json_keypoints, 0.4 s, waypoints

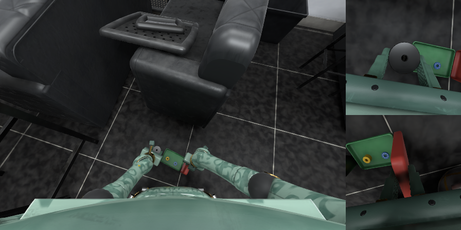R 315 -98 148, -11 16 -98, -46 -88 -9, 19. L 394 100 147, 41 -19 -89, -46 -89 -2, 49. Base. Head 0 69. Camera 290 0 1023, 36 0 -93, 0 -100 0
{"right": {"points": [328.2, -117.5, 265.9, 324.1, -80.7, 150.1, 306.0, -115.3, 146.4]}, "left": {"points": [345.5, 122.8, 254.6, 378.5, 69.0, 146.8, 410.5, 130.1, 148.2]}, "base": [0.0, 0.0, 0.000], "head": [0.001, 1.198]}

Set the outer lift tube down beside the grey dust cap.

{"right": {"points": [333.0, -109.2, 266.4, 324.4, -80.9, 149.7, 315.2, -98.5, 147.8]}, "left": {"points": [339.9, 113.4, 255.4, 375.2, 63.9, 147.8, 402.6, 116.2, 148.9]}}
